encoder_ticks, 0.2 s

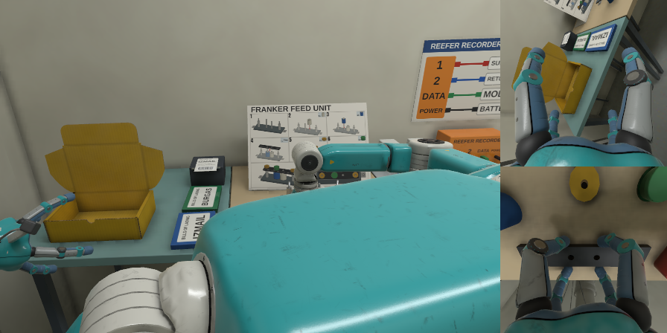R joints 75 40 -66 101 -99 92 45, 446 -119 13, 0 0 -100, -88 -48 0, 57, tips 0 -35 123, 35 0 123, 0 35 123, -35 0 123. L joints 2 42 48 123 -82 88 -128, 373 426 182, 69 -62 -37, -71 -68 -19, 126, tips 0 73 123, 73 0 123, 0 -73 123, -73 0 123. Torso joints 398. Base. Camera -232 238 532, 88 -27 -40, -31 -95 -3
2897,2499,1292,3192,922,3097,2564,57,0,-35,123,35,0,123,0,35,123,-35,0,123,2068,2526,2591,3448,1118,3047,586,126,0,73,123,73,0,123,0,-73,123,-73,0,123,398,0,0,2048

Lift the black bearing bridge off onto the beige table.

2897,2499,1292,3192,922,3097,2564,68,0,-41,123,41,0,123,0,40,123,-41,0,123,2068,2526,2591,3448,1118,3047,586,126,0,73,123,73,0,123,0,-73,123,-73,0,123,398,0,0,2048
